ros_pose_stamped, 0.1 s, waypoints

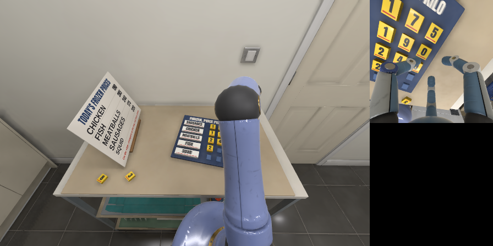R 551 -113 83, 5 -2 -100, -21 -98 1, 50, tips 0 -33 146, 29 16 146, -29 16 146. Base. Camera 21 152 682, 70 1 -71, 1 -100 0
pose: {position: {x: 0.5507, y: -0.1125, z: 0.0834}, orientation: {x: 0.994, y: -0.107, z: 0.024, w: 0.007}}
gripper: {position: 0.0503}
thumb: {thumb_x: 0.0000, thumb_y: -0.0332, thumb_z: 0.1461}
index: {index_x: 0.0289, index_y: 0.0162, index_z: 0.1462}
middle: {middle_x: -0.0286, middle_y: 0.0165, middle_z: 0.1462}
base: {forward: 0.0000, left: 0.0000, turn_left: 0.000}

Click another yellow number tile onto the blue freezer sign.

pose: {position: {x: 0.5881, y: -0.1466, z: 0.0911}, orientation: {x: 0.986, y: 0.156, z: 0.051, w: 0.030}}
gripper: {position: 0.0531}
thumb: {thumb_x: 0.0000, thumb_y: -0.0349, thumb_z: 0.1467}
index: {index_x: 0.0302, index_y: 0.0169, index_z: 0.1464}
middle: {middle_x: -0.0299, middle_y: 0.0171, middle_z: 0.1464}
base: {forward: 0.0000, left: -0.0001, turn_left: 0.000}
